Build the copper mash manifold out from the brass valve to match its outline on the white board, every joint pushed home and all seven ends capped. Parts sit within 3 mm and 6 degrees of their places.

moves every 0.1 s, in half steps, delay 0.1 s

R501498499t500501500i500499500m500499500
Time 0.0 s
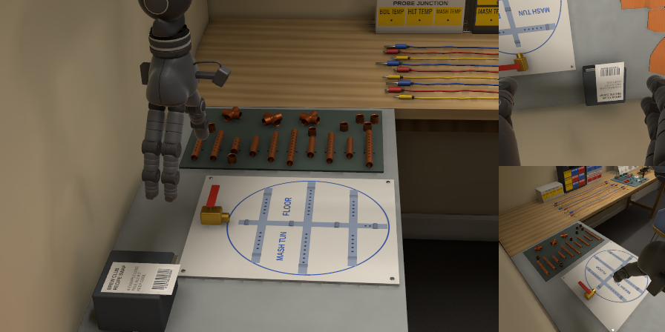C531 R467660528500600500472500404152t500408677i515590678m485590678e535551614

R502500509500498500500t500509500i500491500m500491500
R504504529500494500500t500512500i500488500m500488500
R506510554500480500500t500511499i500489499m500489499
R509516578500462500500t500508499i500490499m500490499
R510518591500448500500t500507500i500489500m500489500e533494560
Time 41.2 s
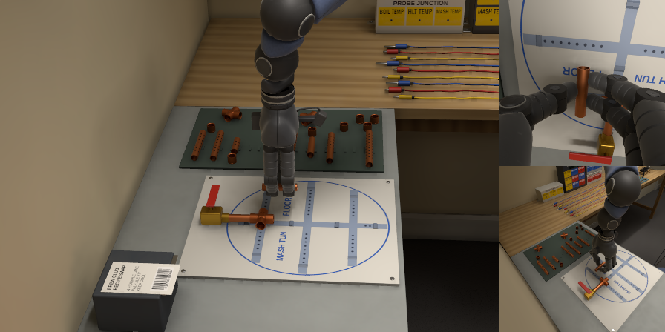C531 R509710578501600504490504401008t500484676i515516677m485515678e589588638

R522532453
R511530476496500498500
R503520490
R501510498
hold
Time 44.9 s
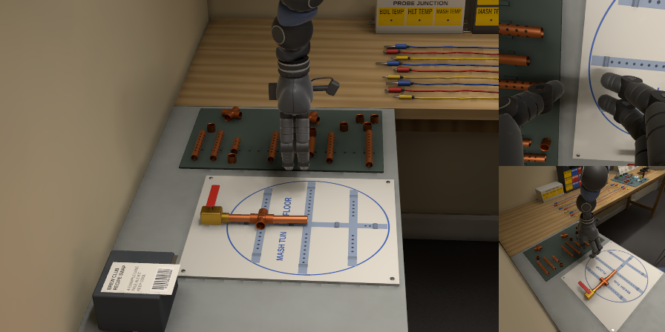C531 R515708617501600499491500400043t500466677i515532678m485532678e611588655

R517498630502498501500
R515498630
R517498630502498501500
R516498628e534510521
R517498619504500502500e528506515
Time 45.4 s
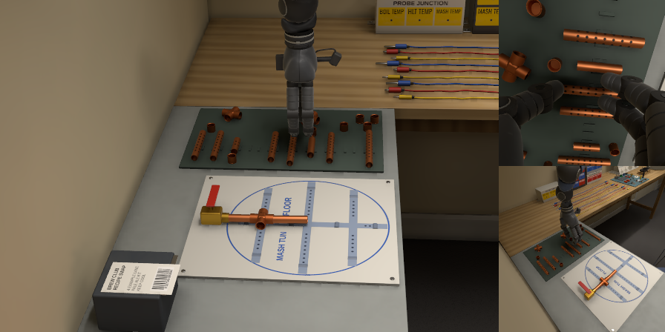C531 R519709652501600499493499400043t500466677i515532678m485532678e624590662

R513498601e518506510
R510498574
R506496547
R502496522
R502496505
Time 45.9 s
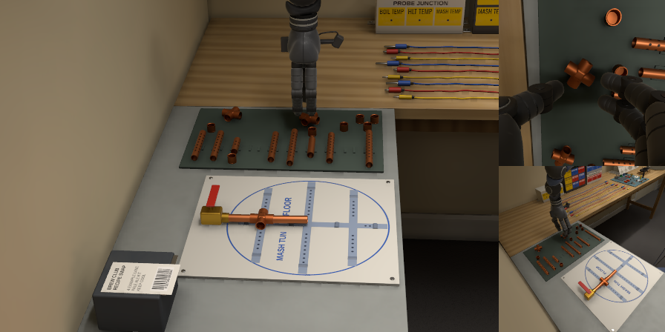C531 R521709670500600500492500400043t500466677i515532678m485532678e627590664

hold
hold
R500508496t500503500i500497500m500497500
R500522496t500505499
R502534496500502500500t500503500
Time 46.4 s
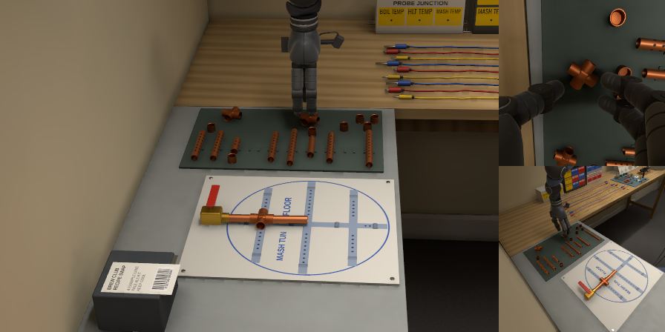C531 R521712670500600500492500400038t500469676i515530678m485530678e627592664

R502536496t500506499i500496499m500496499
R502528496t500500501i500499500m500499500
R502516496
Rt500497501m500501501
Rt500498500
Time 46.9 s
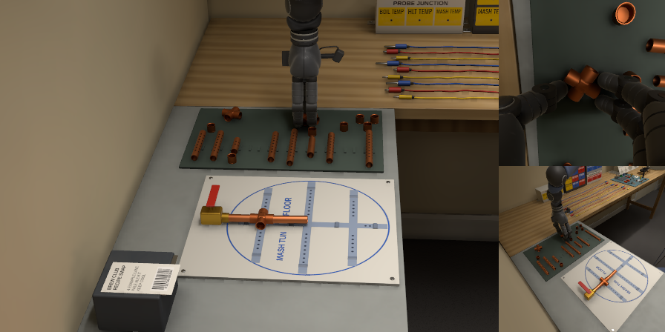C531 R522718670500600501492501400036t500470677i515529678m485529678e626596665

R501500498
Rm500501500
Rt500504500i500496500m500496500
Rt500505500m500495500
Ri500496500
Rt500505500i500495500m500495500
